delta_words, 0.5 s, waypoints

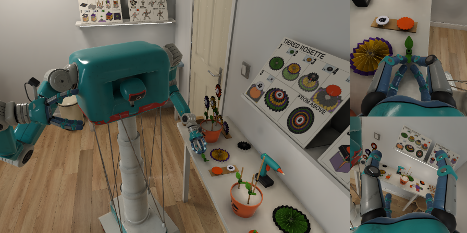R -296 376 654, 94 7 34, 29 37 -88, 126, tips 0 -73 123, 72 0 123, 0 72 123, -72 0 123. L 163 918 1108, 34 59 -73, -47 -57 -68, 16, tips 0 16 122, 13 0 122, 0 -13 122, -14 0 121. Base. Camera 953, 1 52 85, 100 -1 0

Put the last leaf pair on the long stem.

R right 0 L right 5 down 9 near 11 tipaway 0 open 4t500501501i504500501m500497502r497500502 B500500500
